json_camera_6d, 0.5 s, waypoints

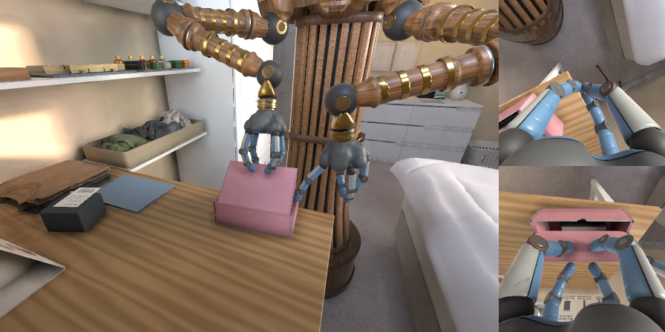R 40 4 736, -8 98 16, 47 18 -86, 48, tips 0 -34 177, 36 -1 177, -1 33 177, -33 1 177. L 289 86 694, 20 89 41, 98 -17 -12, 131, tips 0 10 179, 13 -1 181, 0 -140 160, -13 0 181. Base. Camera 1235, -1 -91 -42
{"right": {"position": [0.040, 0.004, 0.736], "rotation": [0.879, -0.011, 0.476, 0.470, 0.177, -0.865], "gripper": 0.048, "thumb": [0.000, -0.034, 0.177], "index": [0.036, -0.001, 0.177], "middle": [-0.001, 0.033, 0.177], "ring": [-0.033, 0.001, 0.177]}, "left": {"position": [0.289, 0.086, 0.694], "rotation": [0.041, -0.423, 0.905, 0.978, -0.169, -0.123], "gripper": 0.131, "thumb": [0.000, 0.010, 0.179], "index": [0.013, -0.001, 0.181], "middle": [0.000, -0.140, 0.160], "ring": [-0.013, 0.000, 0.181]}, "base": [0.000, 0.000, 0.000]}

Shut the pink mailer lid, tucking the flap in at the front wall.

{"right": {"position": [0.041, 0.020, 0.749], "rotation": [0.861, 0.173, 0.479, 0.487, -0.004, -0.874], "gripper": 0.046, "thumb": [0.000, -0.033, 0.177], "index": [0.032, 0.000, 0.176], "middle": [0.000, 0.032, 0.176], "ring": [-0.031, 0.000, 0.175]}, "left": {"position": [0.292, 0.091, 0.696], "rotation": [0.041, -0.425, 0.904, 0.962, -0.227, -0.150], "gripper": 0.116, "thumb": [0.000, 0.010, 0.179], "index": [0.010, 0.000, 0.179], "middle": [-0.001, -0.132, 0.165], "ring": [-0.010, 0.000, 0.179]}, "base": [0.000, 0.000, 0.000]}
